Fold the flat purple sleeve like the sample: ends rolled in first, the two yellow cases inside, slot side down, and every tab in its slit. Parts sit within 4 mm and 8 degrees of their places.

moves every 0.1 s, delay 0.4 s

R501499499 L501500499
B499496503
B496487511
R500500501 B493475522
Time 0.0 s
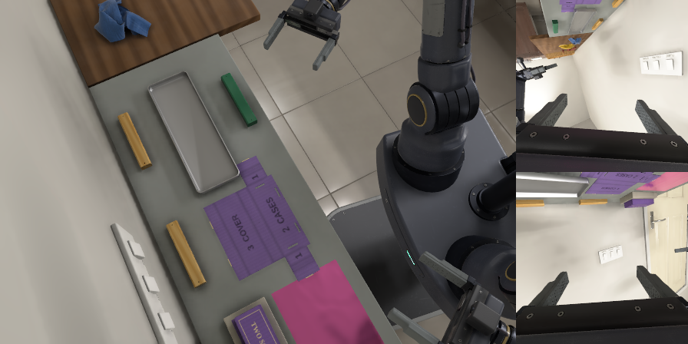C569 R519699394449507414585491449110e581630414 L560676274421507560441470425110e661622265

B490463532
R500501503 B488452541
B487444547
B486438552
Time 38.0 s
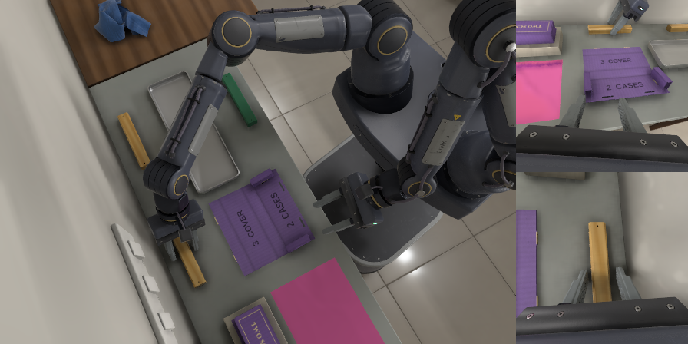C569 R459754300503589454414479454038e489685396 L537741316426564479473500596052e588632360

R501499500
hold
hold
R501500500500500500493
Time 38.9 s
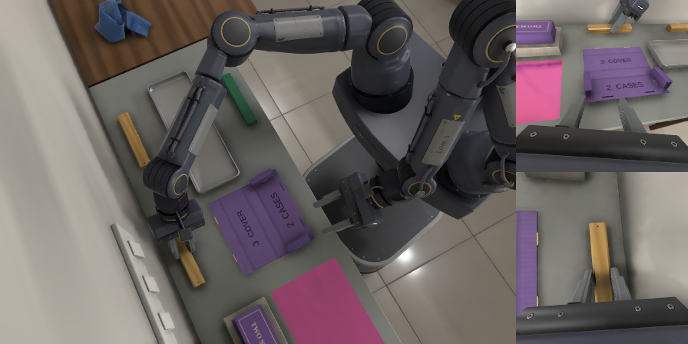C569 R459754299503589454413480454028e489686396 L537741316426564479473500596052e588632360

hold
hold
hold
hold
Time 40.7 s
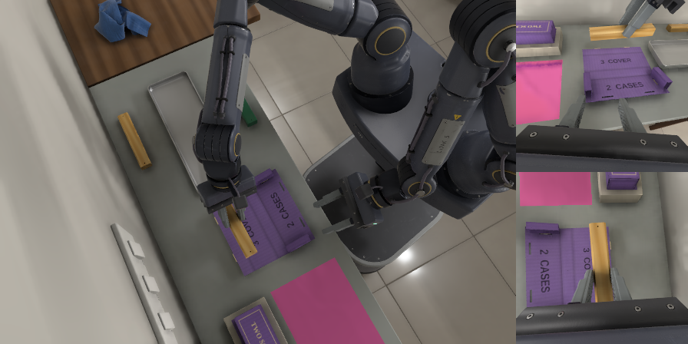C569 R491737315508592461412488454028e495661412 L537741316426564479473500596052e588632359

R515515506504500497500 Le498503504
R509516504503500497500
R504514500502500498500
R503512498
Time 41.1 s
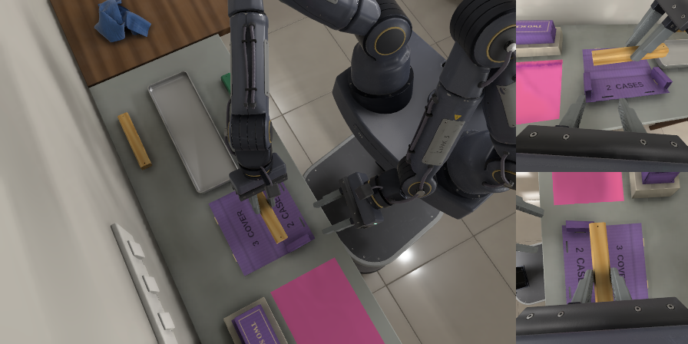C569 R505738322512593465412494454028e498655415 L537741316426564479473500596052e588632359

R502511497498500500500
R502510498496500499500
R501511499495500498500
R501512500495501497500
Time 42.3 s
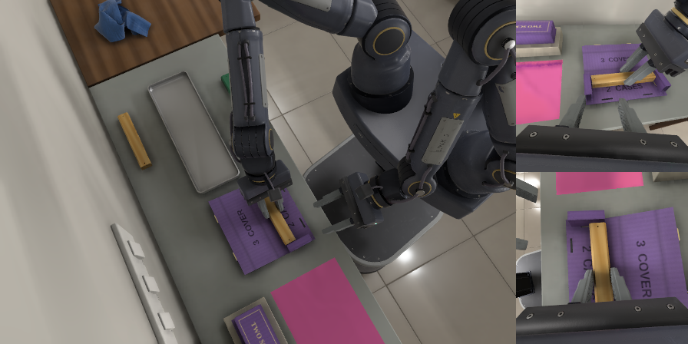C569 R511753323520590462411500454028e493664415 L537741316426564479473500596052e588632361

R501488500
R500478500
R498468501500500502500
R493464504499500502504
R480471512499500502500e506493522
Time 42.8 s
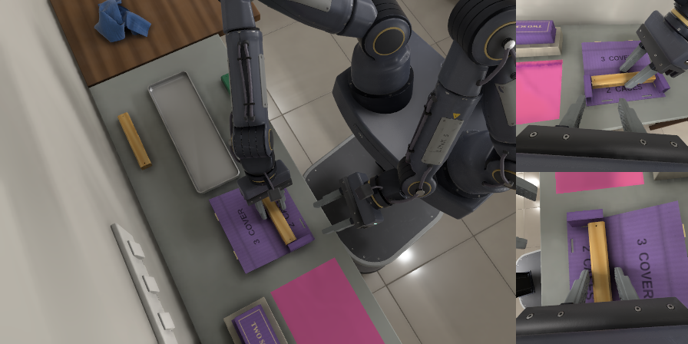C569 R511753324520591462411500454041e493664415 L537741316426564479473500596052e588632361

R466482520499500502500e502502527
R458493524499500502500e499507527
R455497525499500502500e499509525
R455499525499500502500e499511522
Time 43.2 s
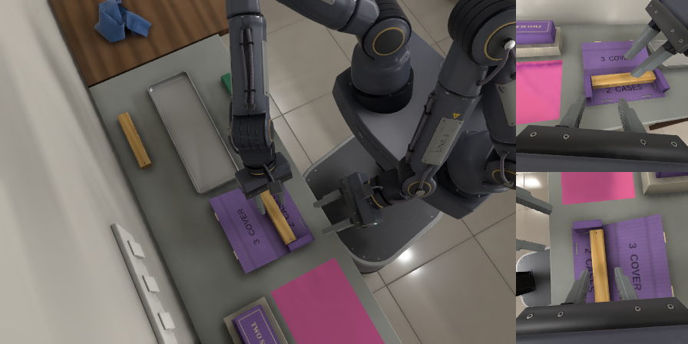C569 R510743324518591462411499454041e497658419 L537741316426564479473500596052e588632361

R455499525499500503500e499512520
R455500526499500503500
R455500525499500503500
R455499525499500503500
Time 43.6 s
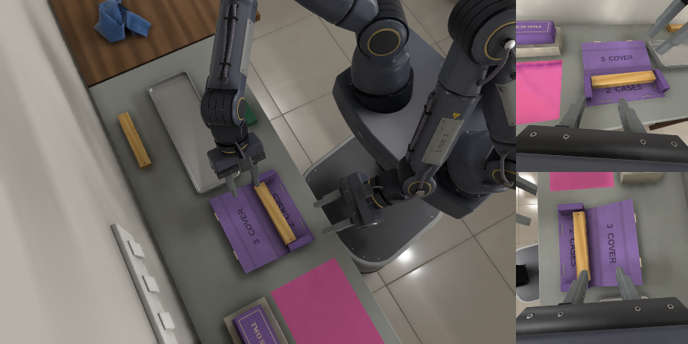C569 R495737332516591461411496454045e497659430 L537741316426564479473500596052e588632361

R457499525499500502500
R455499526499500502500
R456499525499500503500
R456499525499501503500e494517503
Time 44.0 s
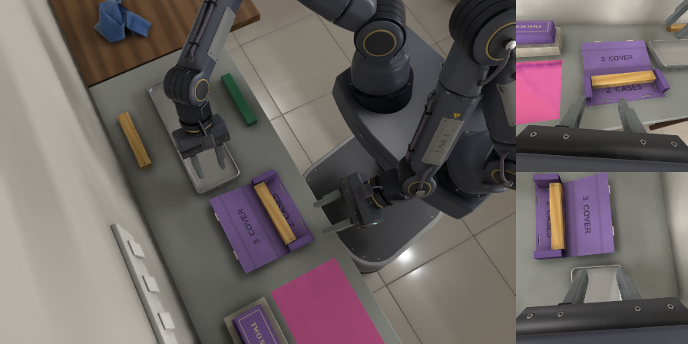C569 R475737343513590459411492454045e497664438 L537741316426564479473500596052e588632360

R455499525499501503500
R454499525499500503500
R456499524499500503500
R461500522499500503500
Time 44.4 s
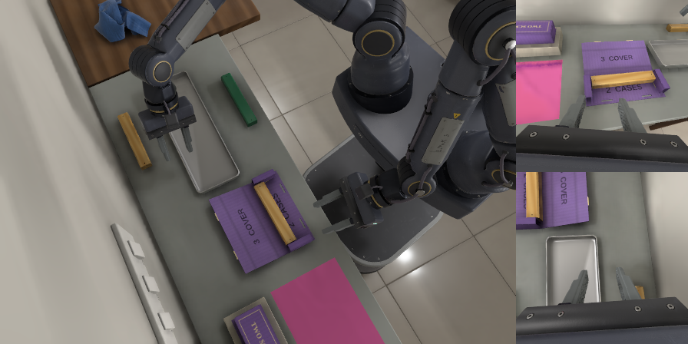C569 R453737355509590457412488454045e495670441 L537741316426564479473500596052e588632360

R468501518499500503500
R477503513499501503500
R485505508499501503500
R493504504
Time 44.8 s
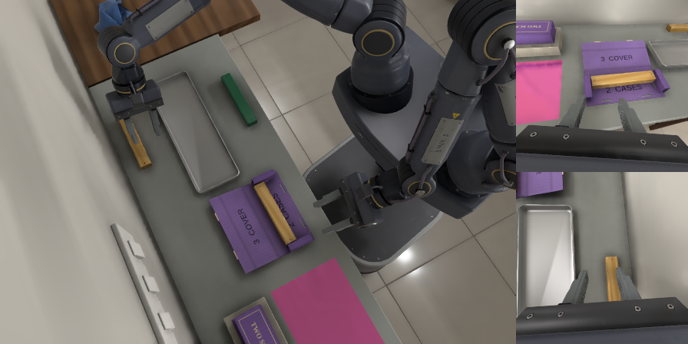C569 R435737365507590456412484455045e492677439 L537741316426564479473500596052e588632360

hold
hold
R502498500500500500500
hold
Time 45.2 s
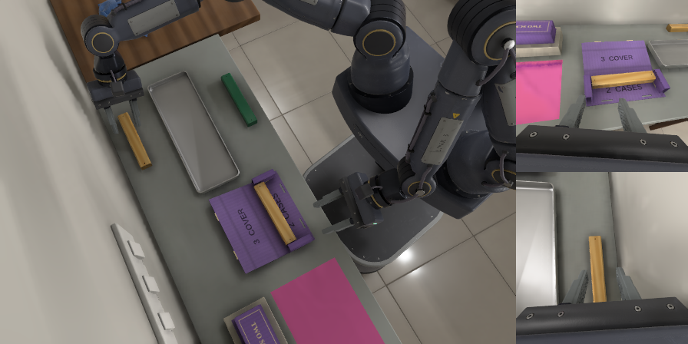C569 R422738372503589454413480455045e490682435 L537741316426564479473500596052e588632360

R501501500
R502510500
R502520500
R502525500
R502525500
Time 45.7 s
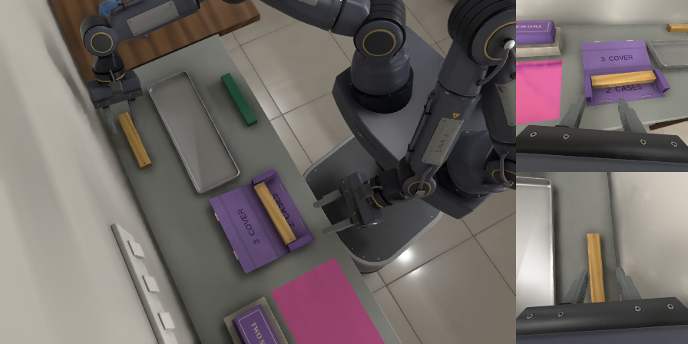C569 R421739372502589454413479456045e490682435 L537741316426564479473500596052e588632360

R502520500e498517502
R502515500499500500500e498513501
R501509500e500506500
R501504500e499504499
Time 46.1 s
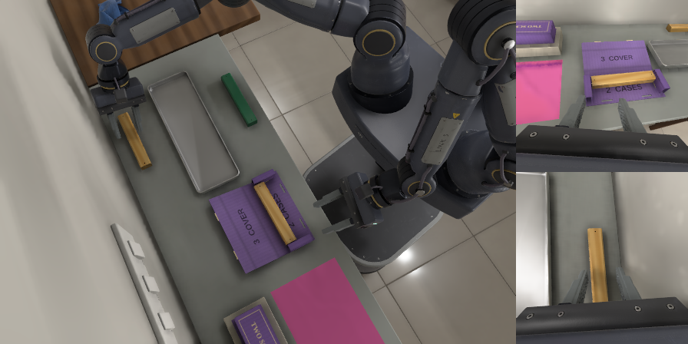C569 R421748372503589454413479456045e489686435 L537741316426564479473500596052e588632360

hold
hold
hold
R501498500500500500493
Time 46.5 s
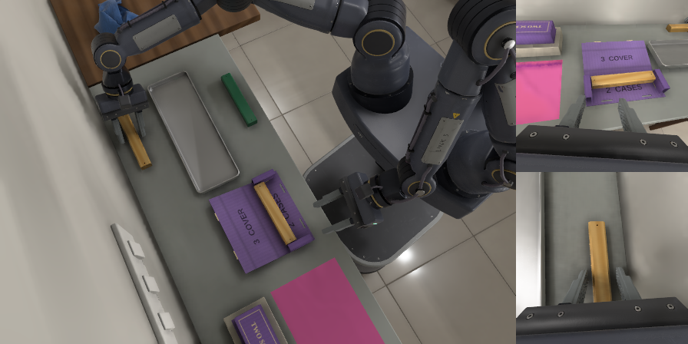C569 R421753372503588453413479456045e489690436 L537741316426564479473500596052e588632360

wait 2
R502499499
R502499500500500500493
hold
R501499500500500500493
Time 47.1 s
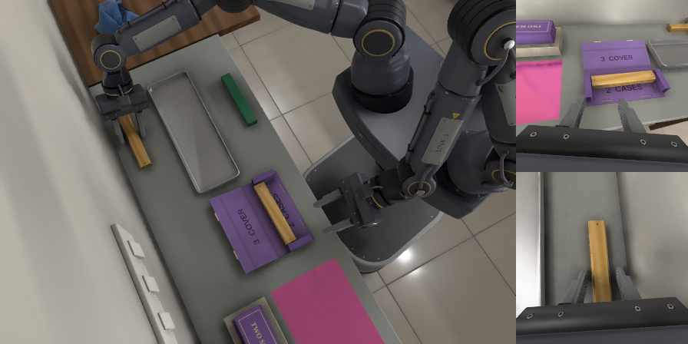C569 R421754373503588453413479456045e489691436 L537741316426564479473500596052e588632360

hold
hold
R502500500500500501493
R502499500
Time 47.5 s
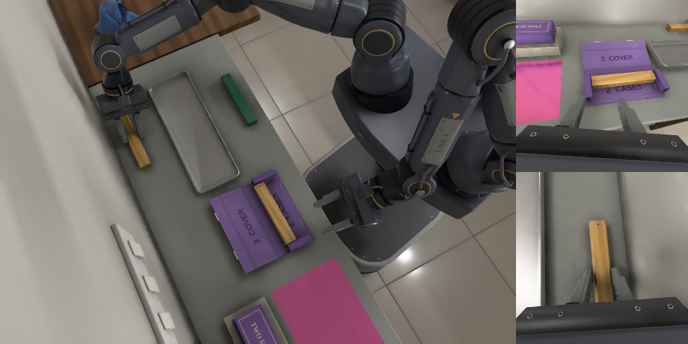C569 R421754373503588453413479456029e489691436 L537741316426564479473500596052e588632360

R502497500
R501491499
R501481499
R502480500
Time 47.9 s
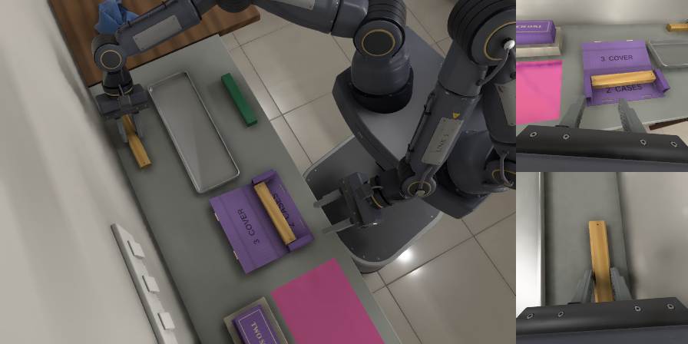C569 R421754373502588453413479456028e489691436 L537741316426564479473500596052e588632360

R502488500
hold
hold
hold
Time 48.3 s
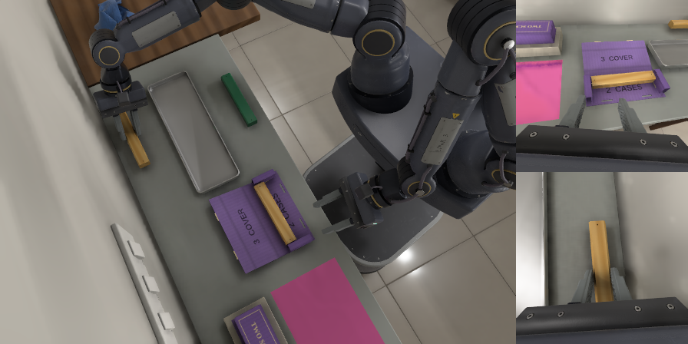C569 R421749372502588453413479456028e489689436 L537741316426564479473500596052e588632360

R504484499500500500504
R510471496
R525470489501500499500
R539480483502500498500
R547490480502500498500e511478515
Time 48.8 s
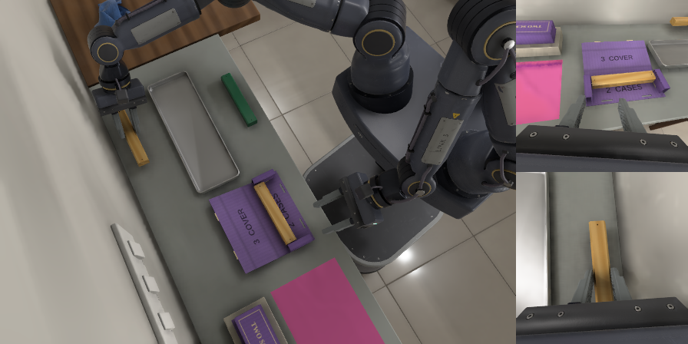C569 R421747372502588453413479456028e489687436 L537741316426564479473500596052e588632360

R549496479502500498500e510482512
R550498479502500498500e509482507
R550499479502499498500e508482503
R551499479502499498500e507482500
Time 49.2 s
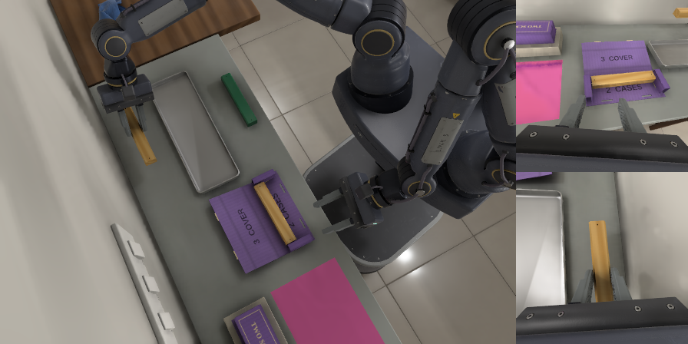C569 R431737368503589455413481456028e492677440 L537741316426564479473500596052e588632360

R550499478502500498500e506483496
R549499478502500498500e505484493
R550499478502500498500e505484490
R550498479502500498500e504484488
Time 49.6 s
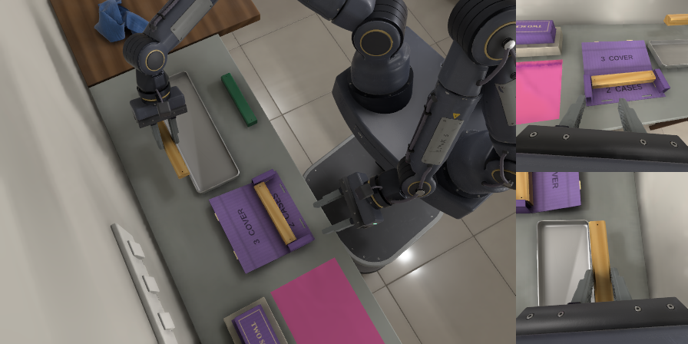C569 R451737359506590457412484455028e497669444 L537741316426564479473500596052e588632360

R550499479502500498500e503486486
R549499479502500498500e502487483
R549499478502500498500e502487480
R549498478502500498500e502488477
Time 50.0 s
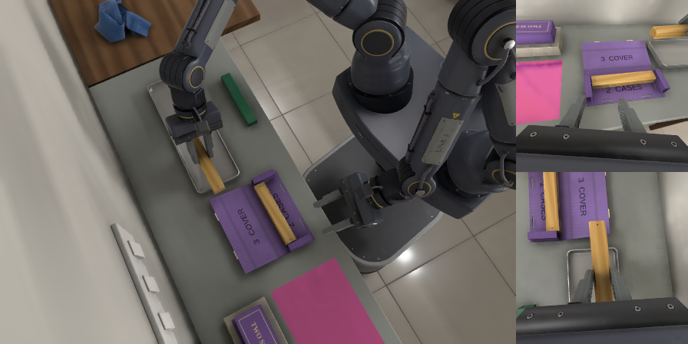C569 R472737350508591460412488455028e499661442 L537741316426564479473500596052e588632360

R549499479502500498500e502489475
R547500480502500498500e501491475
R541501482502500498500e500494475
R533506486502499498500e498499477
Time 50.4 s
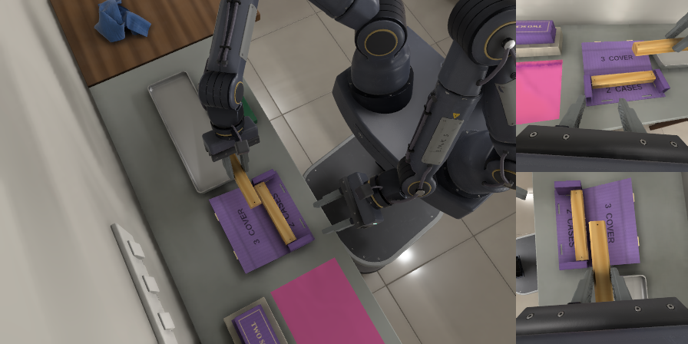C569 R493737341511592463411492455028e501655435 L537741316426564479473500596052e588632361

R526512490502499498500e496503479
R516516494502500498500e494507483
R509516497502500499500e494508487
R504514498
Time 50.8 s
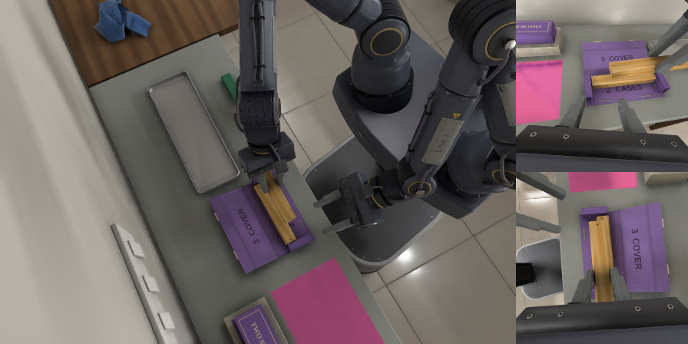C569 R512737333513593466411496455028e502651424 L537741316426564479473500596052e588632361

R503512498
R503510497498500499500
R502510498497500498500
R501512499495500497500
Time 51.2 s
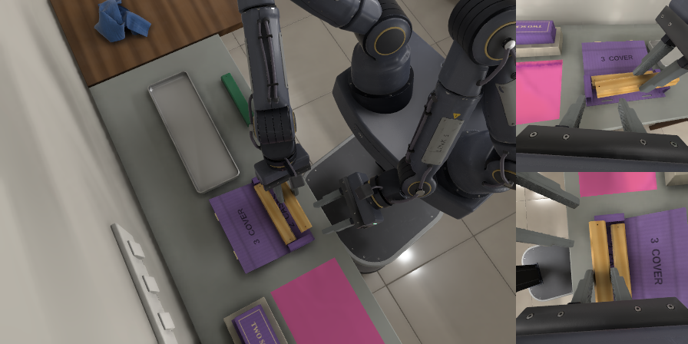C569 R519743330516594469411500454028e500653417 L537741316426564479473500596052e588632361

R501512500495500498500
R500509501497501499500
R501506501498500499510
R501502501499500500506
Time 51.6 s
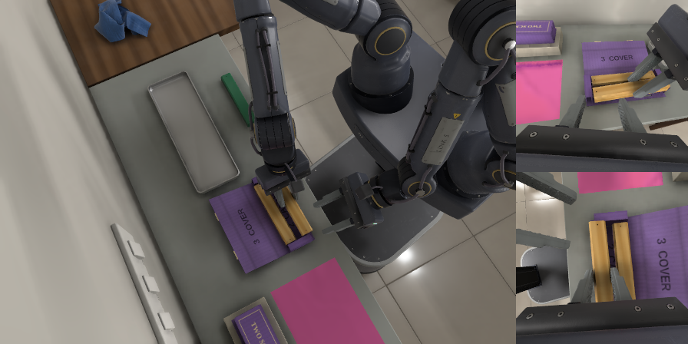C569 R520748329517593468411500454028e498656415 L537741316426564479473500596052e588632361

hold
R501500500
hold
hold
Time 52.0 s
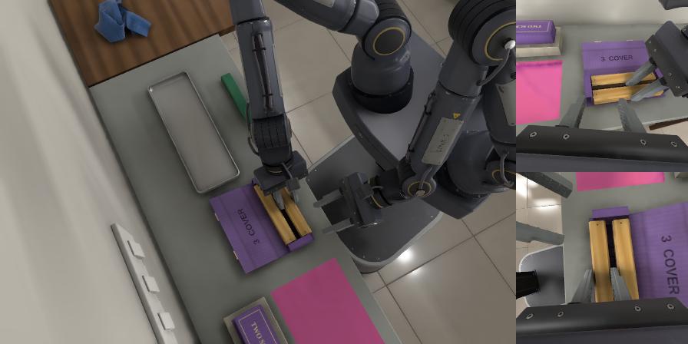C569 R520753329519591463411500454028e496659417 L537741316426564479473500596052e588632361

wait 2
R501493500 L494502498
R501488500 L486504496
R501485500 L482505495
R500486500500500500540 L483504496
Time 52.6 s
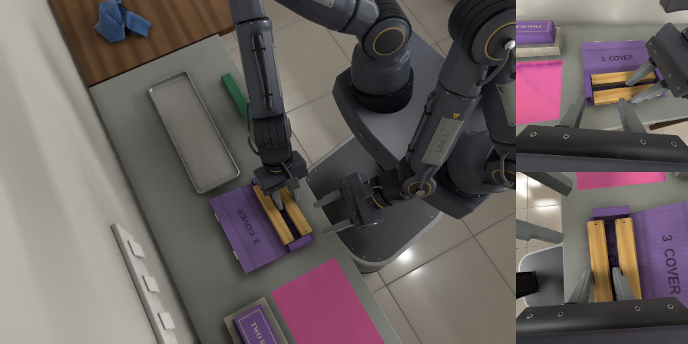C569 R520753329519590462411500454034e496659417 L537741316426564479473500596052e588632361

R494491500500500500540 L484506496500501500500
R488498501500500500540 L485507496
R486502501500500500540 L489509496
R488502502500500500540 L494508498
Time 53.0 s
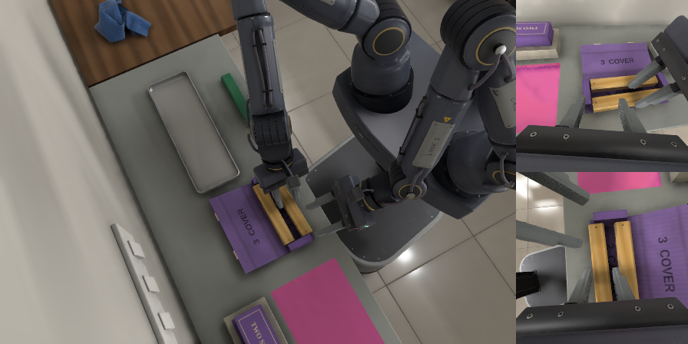C569 R520749329519591462411500454034e497657418 L531742315426564479473500596052e585634359

R494500501500500500529 L499505499
L501501500
hold
R502501500 L501500500
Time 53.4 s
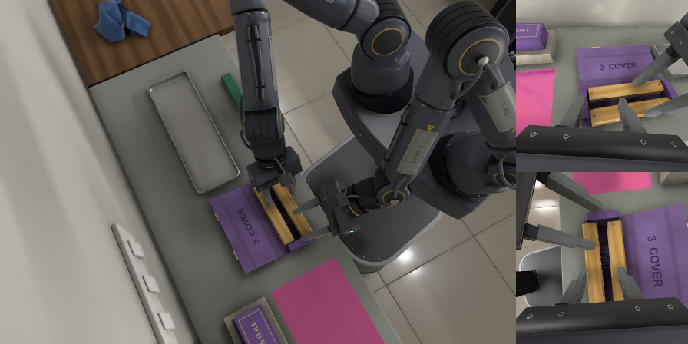C569 R515748329519590462411500454058e497658421 L525745313426564480474500597052e579637357

R502506500 L501502500
R501511500e495509497 L501504500
R501512500 L501504499
R501510500 L501503500
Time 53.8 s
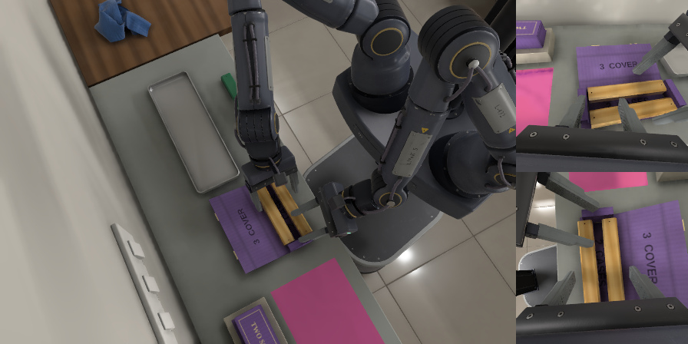C569 R513748330519590462411500454087e496659421 L524747313426564480474500597052e578639357

R502506500 L502502500
L502502500500500500500
hold
R501499499500500500493
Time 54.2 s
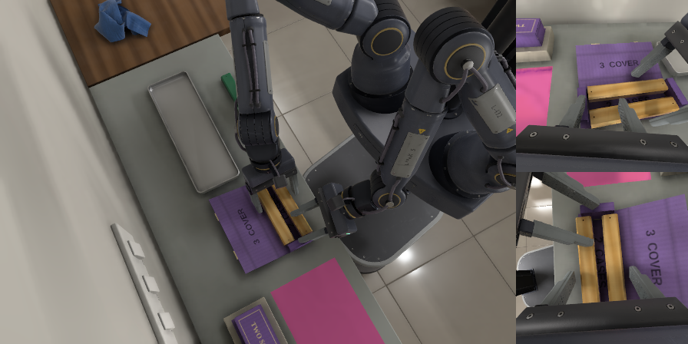C569 R513752330519590462411500454087e495661420 L524748313426564480474500597052e576640358

hold
hold
hold
R501499500500500500493
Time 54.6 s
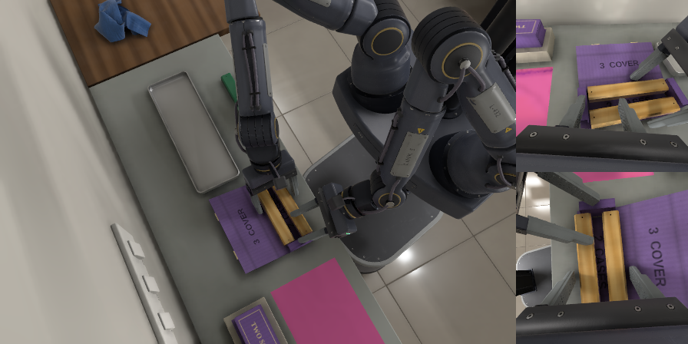C569 R513754330519590462411500454087e494662420 L524748313426564479474501597052e576641358

hold
R501499500500500500493
hold
R501499500500500500493
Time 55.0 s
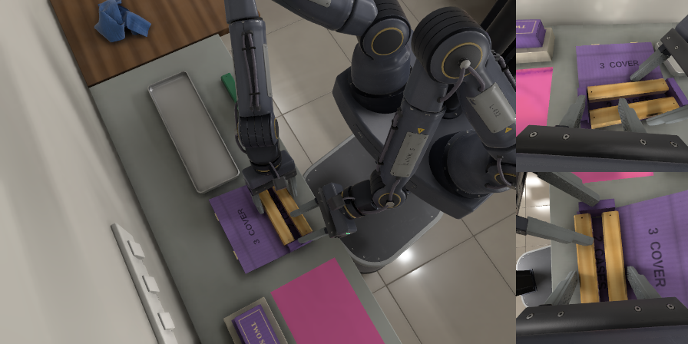C569 R513754330520590462411500454080e494662420 L524748313426563479474501597052e576641358

hold
R501499500500500500493
hold
hold
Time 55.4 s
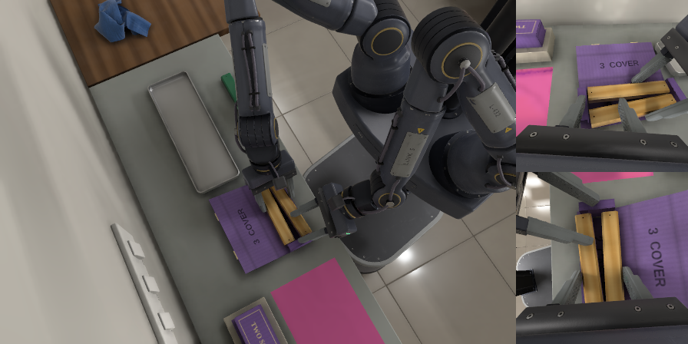C569 R513754330520590462411500454066e494662420 L524748313426564479474501597052e576641358

hold
hold
R501499500500500501506
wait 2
R501500500500500500510
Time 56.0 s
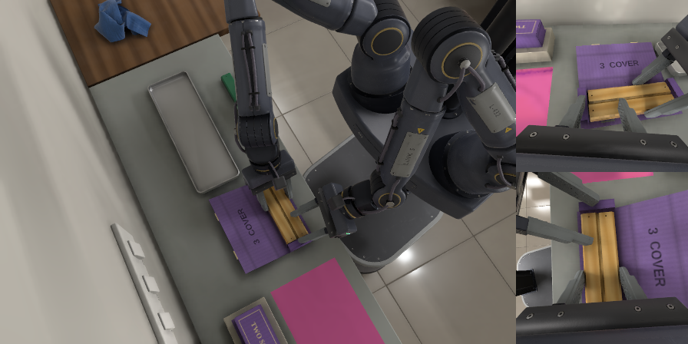C569 R513753330520590462411500454055e494663420 L524748313426564479474501597052e576641358

R501500500500500500505
hold
hold
R502498499 L502501500
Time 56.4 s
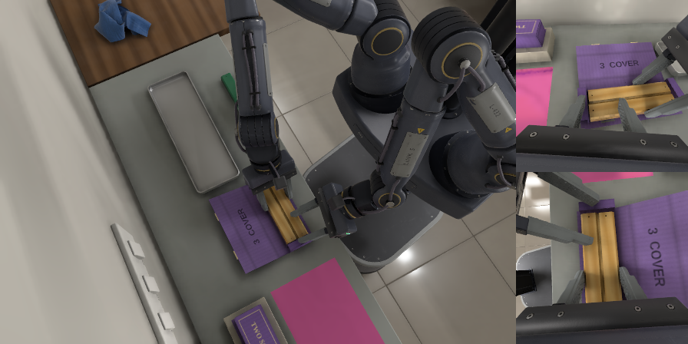C569 R513753330519590462411500454055e494662420 L524748313426564479474501597052e576641358

R502491500501500499500 L502499500
R501482500 L502496500
R498475499501500498500 L499495505
R493472495 L497496510
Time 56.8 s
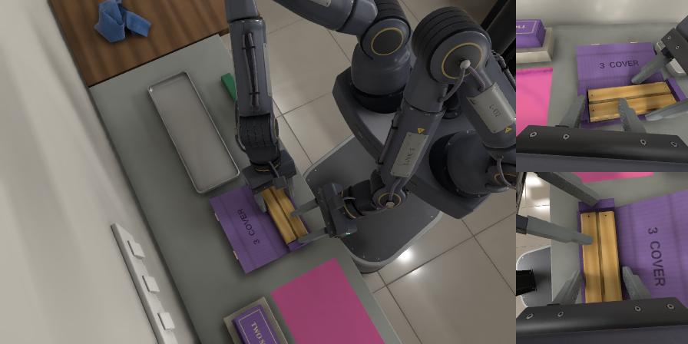C569 R513754330519590462411500454065e494662420 L524748313426564479474501597052e576641358

R479478488501500498500 L497501509
R467487482 L499505506e496508510
R460494478501500498500 L500508503
R460497478501500498500e489524481 L502507501
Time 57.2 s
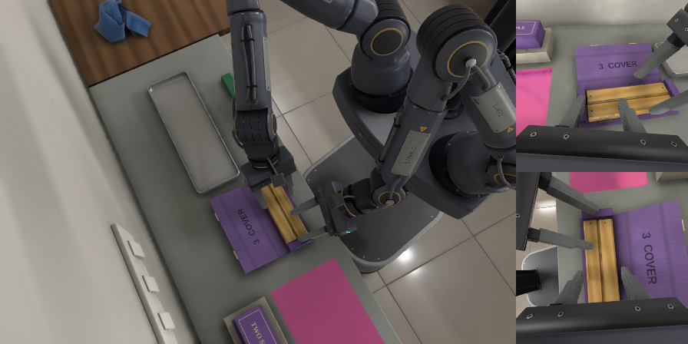C569 R513747330521590463411502454060e496660422 L524747313426564480474501597052e577639358

R465500481e490524480 L503506500
R471503484501500499500e493519481 L503506500
R482507489501500499500 L503506501
R491511494
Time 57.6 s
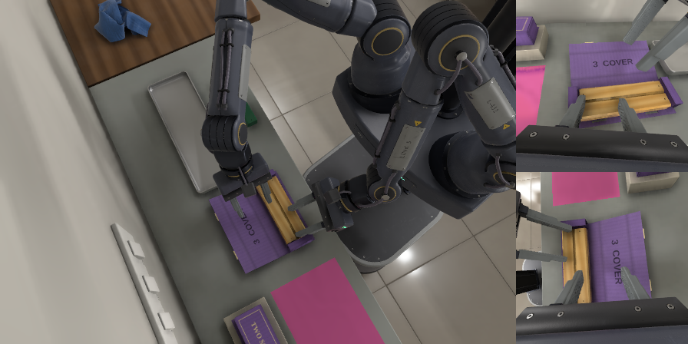C569 R498740322524590464411506454060e493664418 L523749316426564480474500597052e577642362

R497508498500501499500
hold
R501500500500500500500
hold
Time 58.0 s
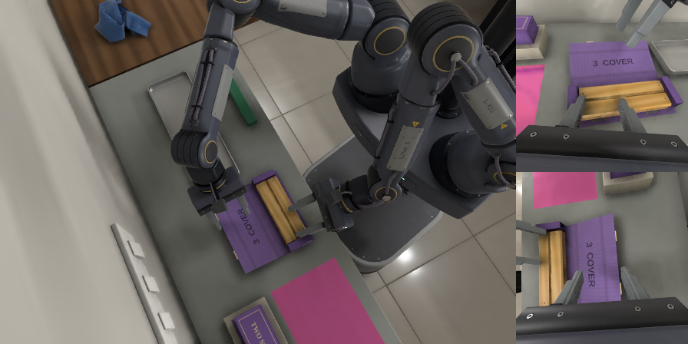C569 R487743316526590466412509454060e490672410 L523750317425563480474500597052e575643363

R501501500
R502509500
R502518501501500501500
R503518501 L502506499
R503512501
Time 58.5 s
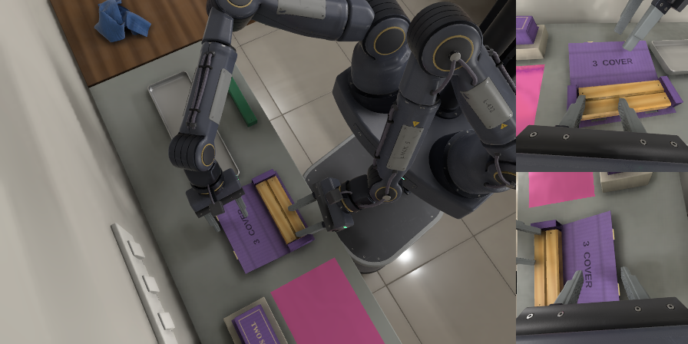C569 R486744316527590466411509455060e490674409 L523750317425563480474500597052e575643363

R504505502
R505499502
R505491501
R505486501
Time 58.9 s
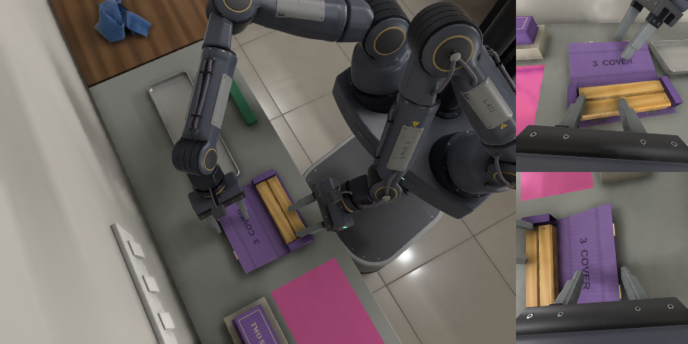C569 R487750316526590466411509455060e489676409 L523750317425563480474500597052e575643363

R506484502
R507483503
R510479504
R513475505e505487509
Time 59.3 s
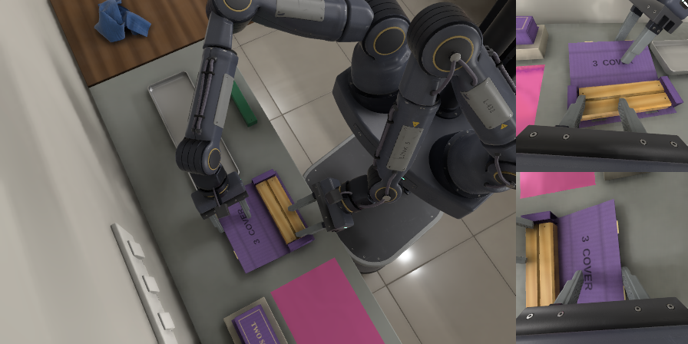C569 R488751317526590466411509455060e489676410 L523750317425563480474500597052e575643363

R516474507
R518477509500499501500
R521480510499500502500
R525483512499500502500
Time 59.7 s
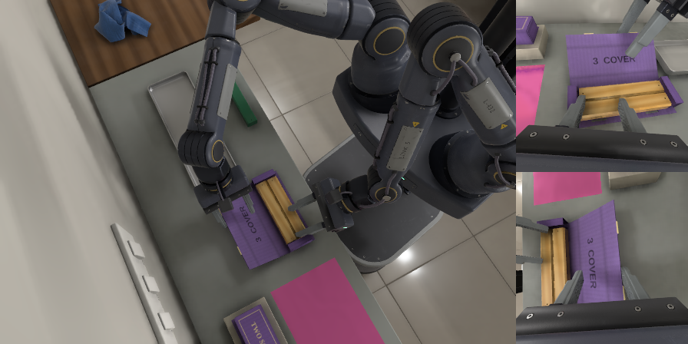C569 R491743318526591466411509455060e491670412 L523750317425563480474500597052e575643363

R527488513499500501500
R527492513499500501500
R528495513
R528498513500499501500
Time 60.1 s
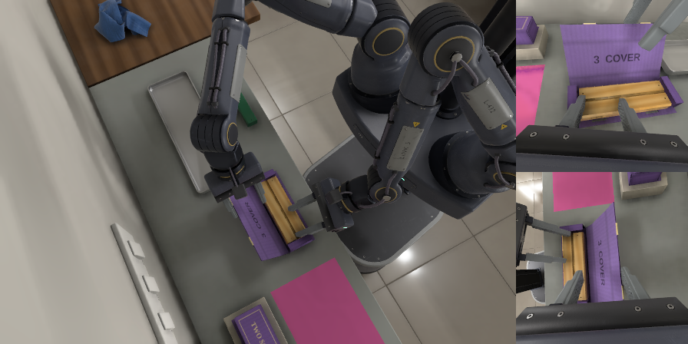C569 R498734322525591466411507454061e494663417 L523750317425563480474500597052e576643363

R523501511500499501500e506492509
R519504509e503496506
R516508507
R515510507
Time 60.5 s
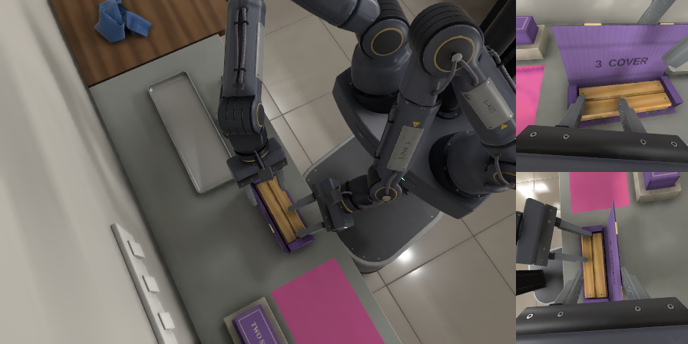C569 R509730327523591464411504454060e499655423 L523750317425563480474500597052e575643363

R515511507
R515512507
R513512506
R511511505
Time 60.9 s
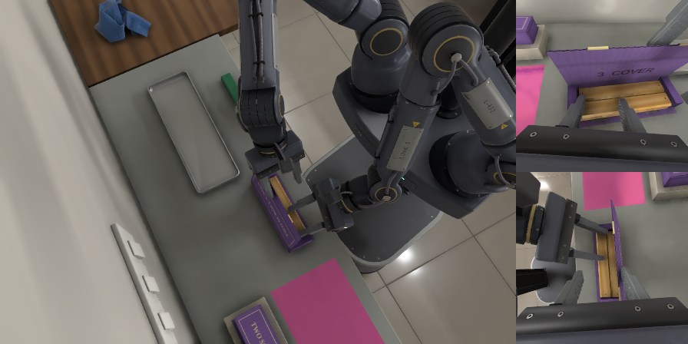C569 R517732331522591464411503454061e501652426 L523750317425563480474500597052e575643363

R508508504
hold
hold
hold
